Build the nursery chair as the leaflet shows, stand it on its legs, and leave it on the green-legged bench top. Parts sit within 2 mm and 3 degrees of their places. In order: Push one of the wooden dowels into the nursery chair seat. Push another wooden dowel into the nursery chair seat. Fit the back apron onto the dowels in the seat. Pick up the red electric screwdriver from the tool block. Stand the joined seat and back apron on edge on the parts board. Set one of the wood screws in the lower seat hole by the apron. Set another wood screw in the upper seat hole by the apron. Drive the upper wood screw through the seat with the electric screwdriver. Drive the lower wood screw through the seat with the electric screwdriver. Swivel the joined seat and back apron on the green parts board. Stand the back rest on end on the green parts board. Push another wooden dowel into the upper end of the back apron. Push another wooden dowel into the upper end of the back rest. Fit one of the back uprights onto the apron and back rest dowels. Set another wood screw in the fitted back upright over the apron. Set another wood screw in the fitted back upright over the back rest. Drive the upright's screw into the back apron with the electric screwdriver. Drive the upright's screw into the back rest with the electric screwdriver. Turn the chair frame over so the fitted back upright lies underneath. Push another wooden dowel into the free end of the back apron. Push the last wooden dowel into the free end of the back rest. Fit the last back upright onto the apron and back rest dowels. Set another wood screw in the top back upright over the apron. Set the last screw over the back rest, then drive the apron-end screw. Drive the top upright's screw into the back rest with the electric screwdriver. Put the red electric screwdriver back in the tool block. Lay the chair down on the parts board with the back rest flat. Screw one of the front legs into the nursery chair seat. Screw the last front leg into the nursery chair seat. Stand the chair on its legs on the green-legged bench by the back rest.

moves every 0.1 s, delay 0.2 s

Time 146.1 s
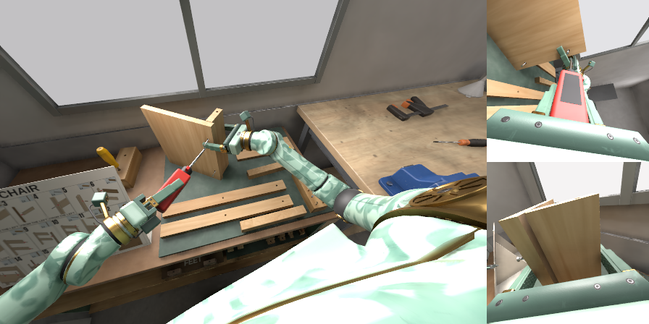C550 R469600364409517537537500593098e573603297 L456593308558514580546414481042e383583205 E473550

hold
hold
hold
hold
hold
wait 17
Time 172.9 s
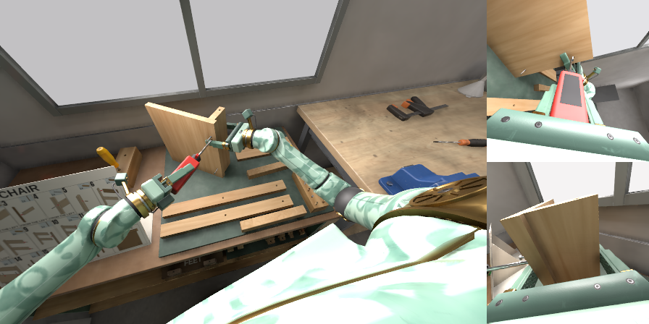C550 R471600367409517538539500592095e574602298 L459596323559514580546413481042e388587219 E473550

L507497511
hold
L507497512
hold
hold
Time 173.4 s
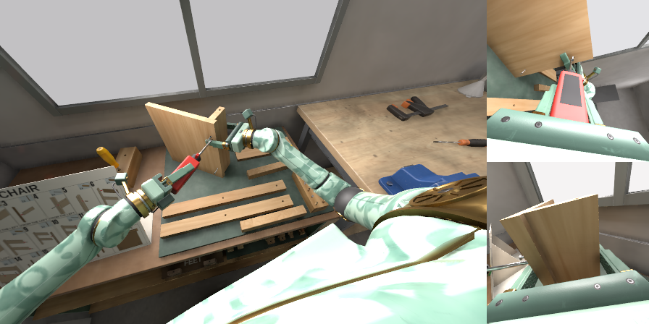C550 R471600367409517538539500592095e574602298 L459596323559515580547413482042e388587219 E473550

hold
hold
L508497512
hold
hold
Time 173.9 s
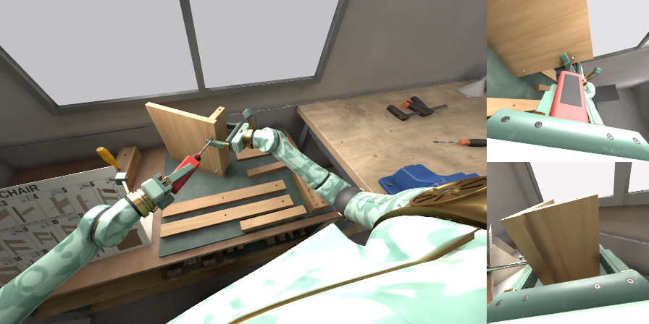C550 R471600367409517538539501592095e574602298 L459596323559515580546413482042e388587219 E473550

hold
hold
L508497513
hold
hold
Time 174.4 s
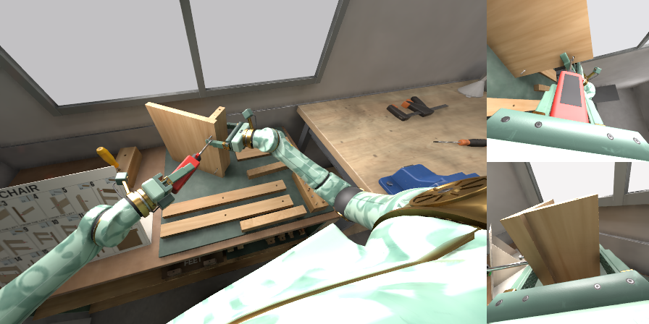C550 R471600367409517538539501592095e574602298 L459596323559515580547413482042e388588219 E473550

hold
hold
L508497513
hold
hold
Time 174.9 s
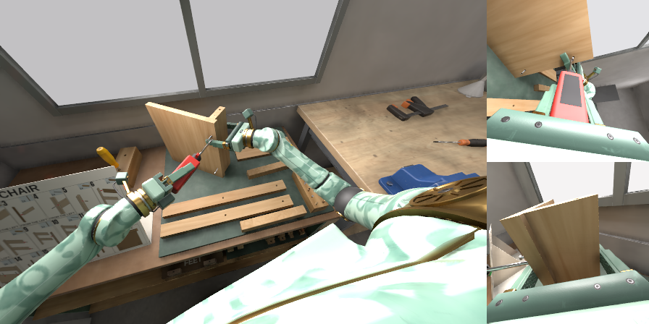C550 R471600368409517538539501592095e574602299 L460596323559515580547413482042e388588219 E473550

L508497513
hold
L508497514
hold
hold
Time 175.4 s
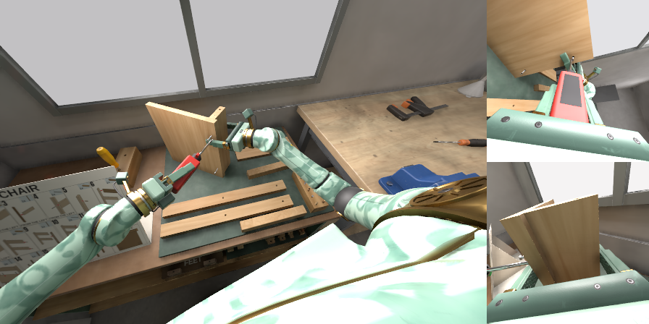C550 R471600368409517538539501592095e574602299 L460596323559515580546413482042e388587219 E473550

hold
hold
L509497514
hold
hold
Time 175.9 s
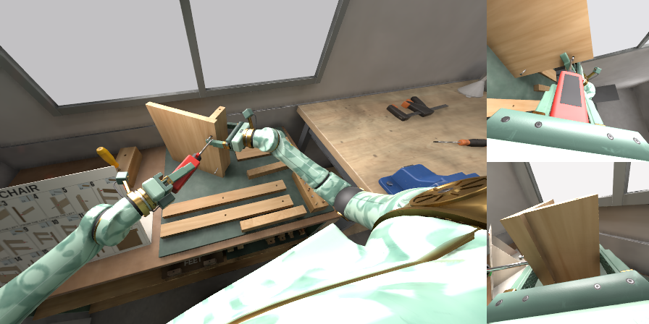C550 R471600368409517538539501592095e574602299 L460596324559514580546413481042e388587220 E473550

hold
hold
hold
L508497513
L507497511
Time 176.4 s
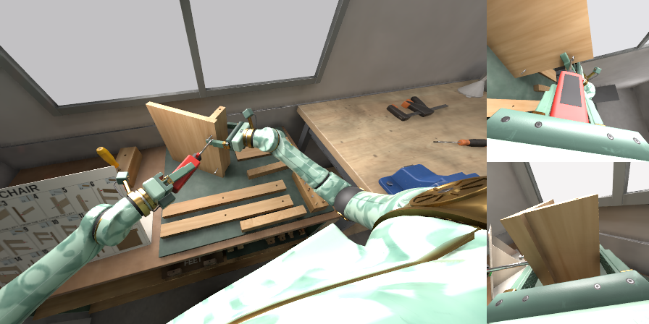C550 R472600368409517538539501592095e574602299 L460596324559514580546413481042e388588220 E473550

L507497510
L506497509
L506497508
L506497507
L505497507
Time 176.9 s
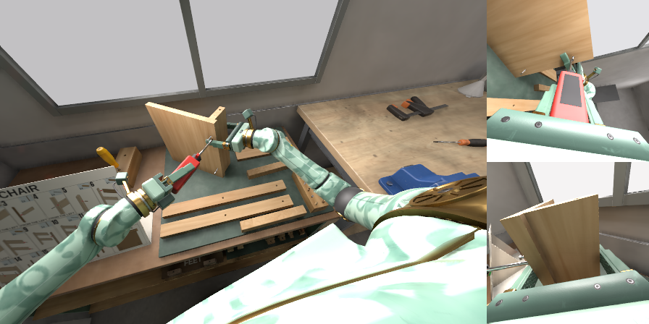C550 R471600367409517538539500592095e574602298 L459596323559515580547413482042e388588219 E473550

L505497506
hold
L504497506
hold
L505497507
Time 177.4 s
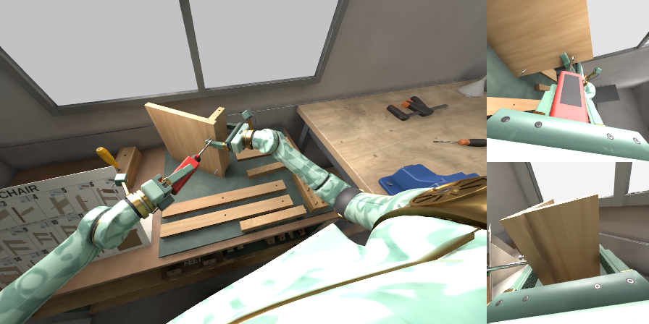C550 R471600367409517539539499592095e574602298 L459596322558515580547414482042e388588218 E473550

hold
hold
hold
L505498508
hold
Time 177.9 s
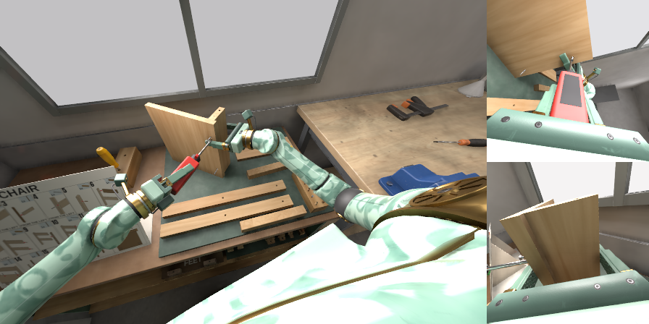C550 R471600367409517539539500592095e574602298 L459596322558514580547414481042e388588218 E473550

L505498508
hold
L506497508
hold
L506497509
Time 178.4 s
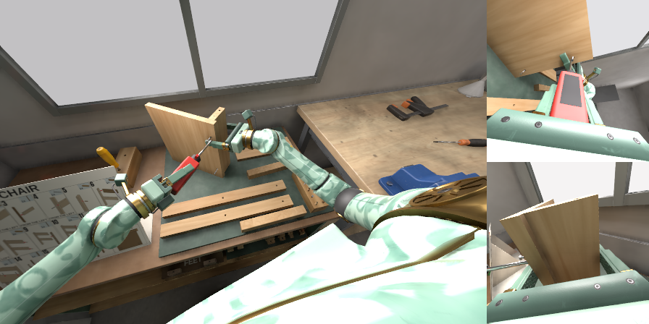C550 R471600367409517539539500592095e574602298 L459596322558514580547413481042e388588218 E473550

hold
hold
hold
hold
L506497509
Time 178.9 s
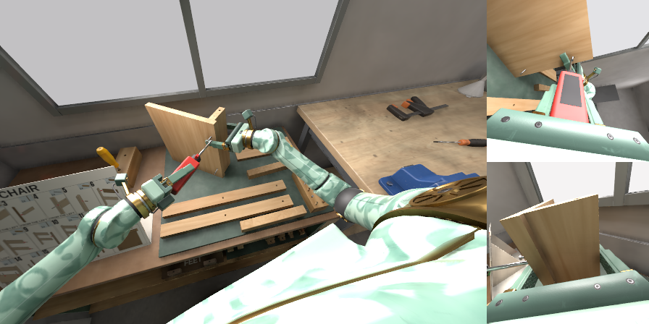C550 R471600367409517539539500592095e574602298 L459596323558514580547413482042e388588218 E473550

L506497510
hold
hold
hold
L507497510
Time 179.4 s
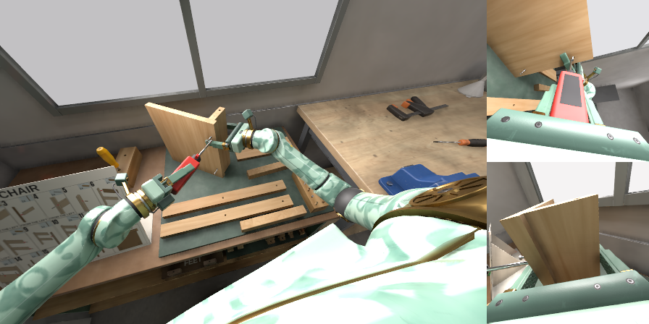C550 R471600367409517538539500592095e574602298 L459596323558515580547413482042e388588218 E473550

hold
hold
hold
hold
L507497511
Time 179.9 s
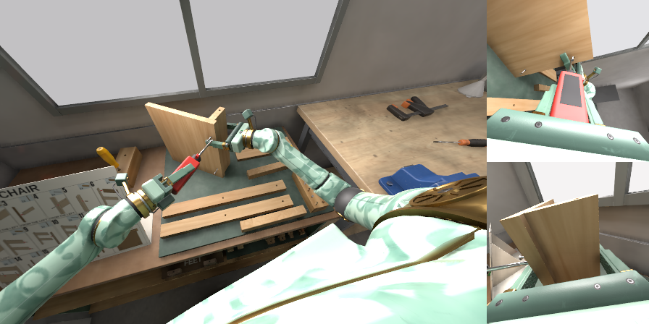C550 R471600367409517538539500592095e574602298 L459596323558515580547413482042e388588218 E473550

hold
hold
hold
hold
L507497511
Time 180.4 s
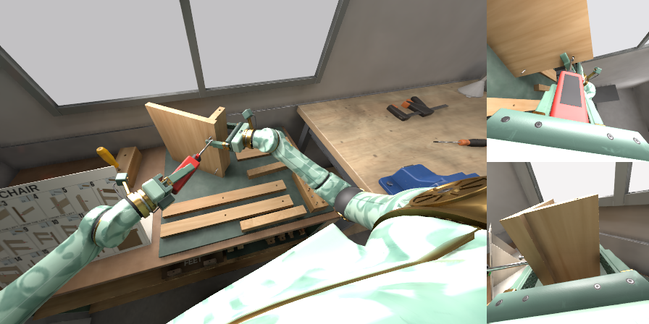C550 R471600367409517538539500592095e574602298 L459596323558515580547413482042e388588219 E473550

hold
hold
hold
L507497512
hold
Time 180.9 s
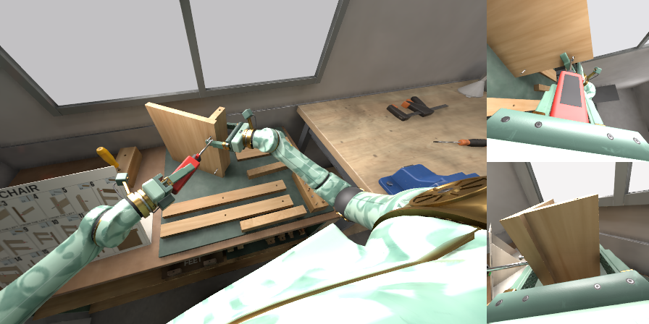C550 R471600367409517538539500592095e574602298 L460596323558514580547413482042e388588219 E473550

L508497512
hold
hold
hold
L508497512
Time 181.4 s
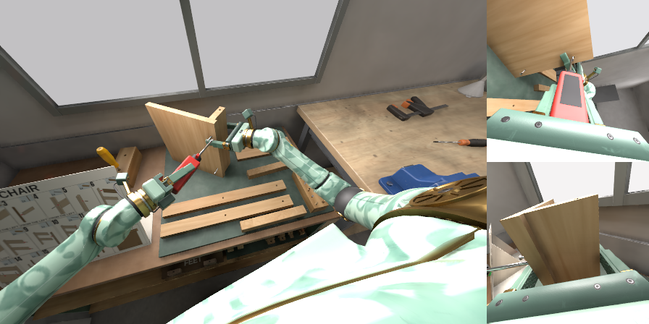C550 R471600367409517538539500592095e574602298 L460596323558514580547413481042e389588219 E473550

hold
hold
hold
L508497513
hold
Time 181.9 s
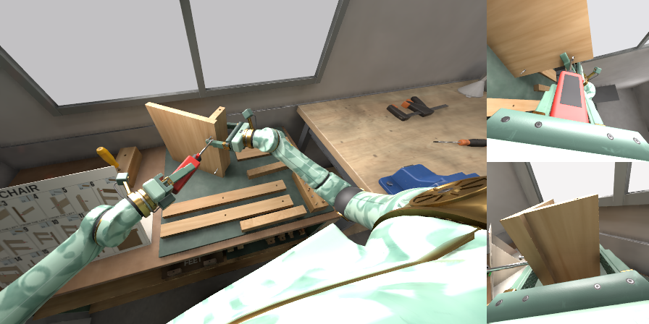C550 R471600368409517538539500592095e574602299 L460596323558514580546413481042e389588219 E473550

hold
hold
L508497513
Le505500515
hold
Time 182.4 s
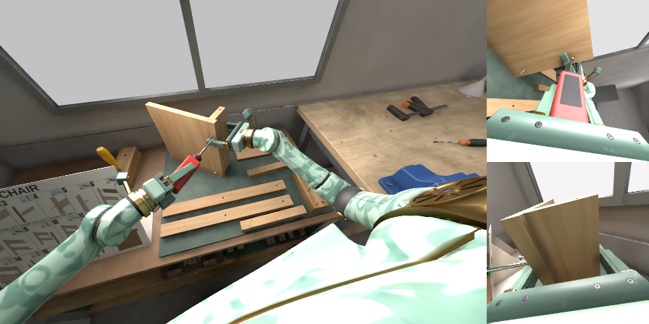C550 R471600368409517538539501592095e574602299 L460596323559514580546413481042e389588219 E473550

L508497513
hold
L508497514
hold
hold
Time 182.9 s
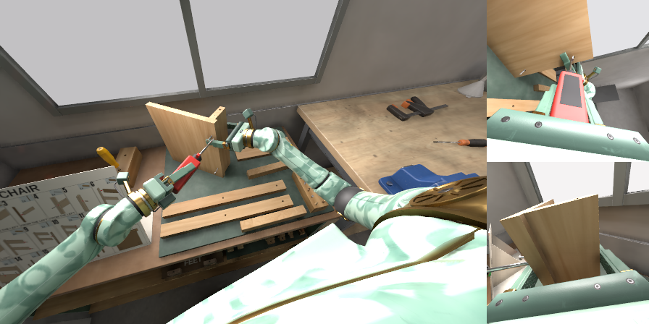C550 R471600368409517538539501592095e574602299 L460596324559514580546413481042e388588220 E473550

hold
hold
L508497514
hold
L509497514
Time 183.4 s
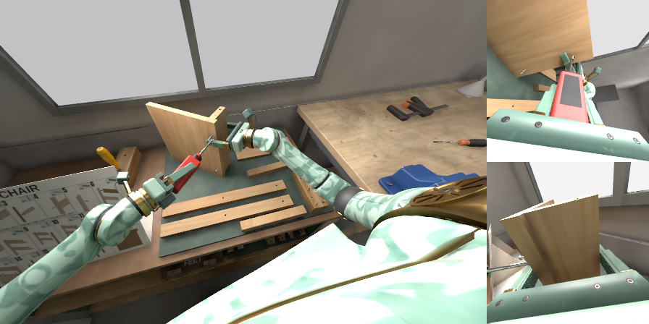C550 R472600368409517538539501592095e574602299 L460596324559514580546413481042e388587220 E473550

hold
hold
hold
R500499500500500500500 L500499499500500500500
hold
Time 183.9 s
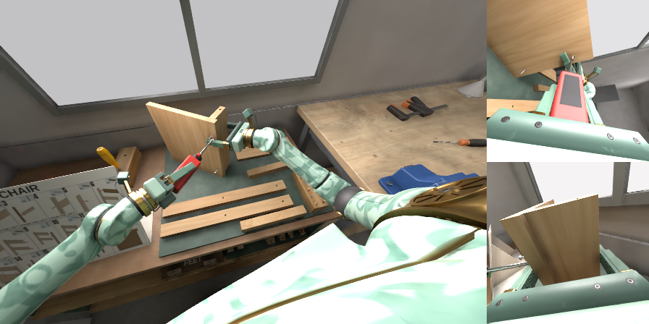C550 R472600368409517538539501592095e574602299 L460596324559514580546413481042e388588220 E473550

R501499501 L502500501
hold
hold
hold
hold
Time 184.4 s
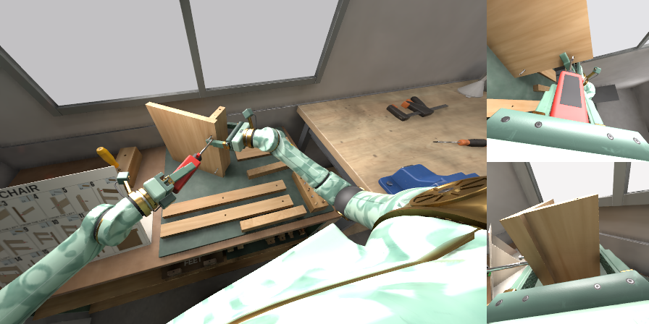C550 R471600368409517538539501592095e574602299 L460596324559514580546413481042e388588220 E473550

hold
hold
hold
hold
hold
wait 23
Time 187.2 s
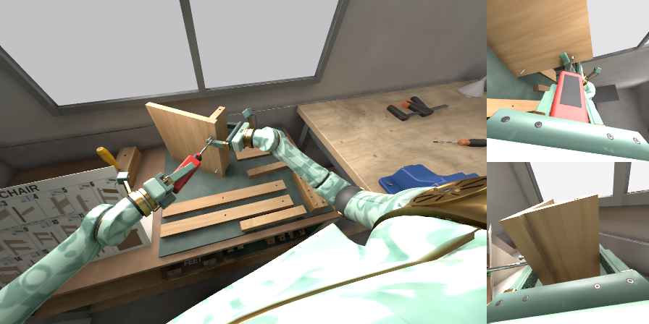C550 R471600368409517538538500592095e574602299 L460596324559514580546413481042e388588220 E473550

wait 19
L497499493
L494499486
L493498481
L493498482
L495497484
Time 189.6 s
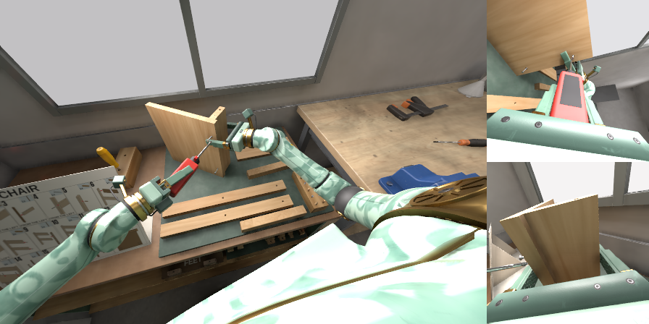C550 R471600368409517538538500592095e574602299 L458596320558515580547413482042e387587217 E473550

L496495485501500500500
L497495486
L497495488
L499496492501500499500
L499498496
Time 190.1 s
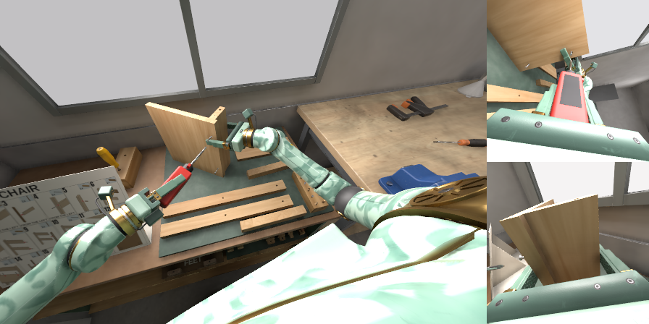C550 R471600368409517538539500592095e574602299 L456594312558514580547414481042e385586208 E473550

L500499498
hold
hold
hold
hold
hold
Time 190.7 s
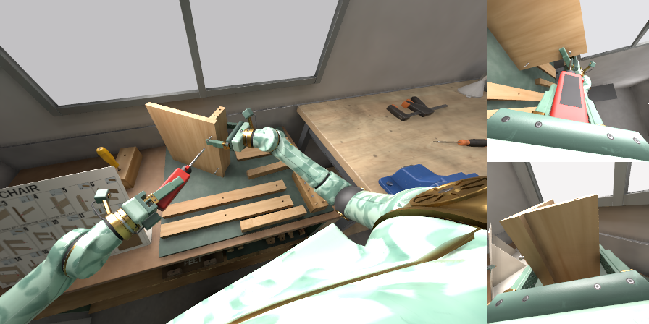C550 R471600368409517538538500592095e574602299 L456594310559513580546413481042e384585206 E473550

hold
hold
hold
hold
hold
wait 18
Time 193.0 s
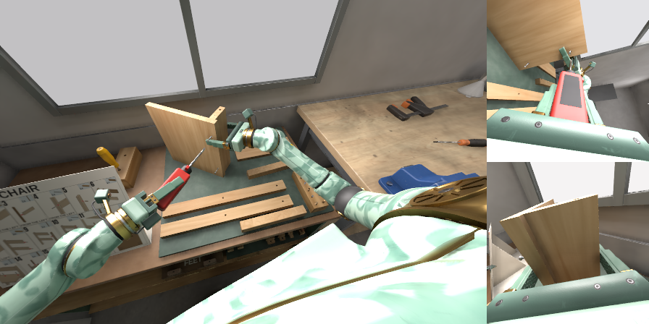C550 R471600368409517538538500592095e574602299 L456594310559513580546413481042e384585206 E473550

hold
hold
hold
hold
hold
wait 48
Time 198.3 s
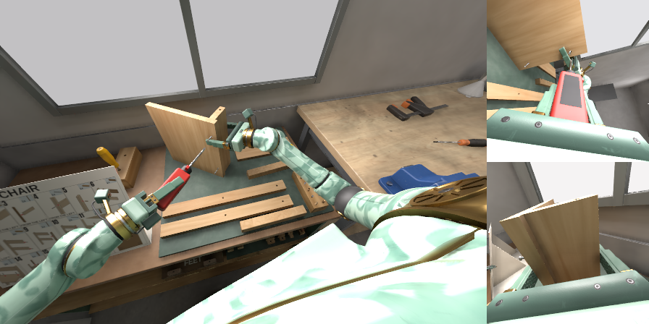C550 R471600368409517538538500592095e574602299 L456594310559513580546413481042e384585206 E473550

hold
hold
hold
hold
hold
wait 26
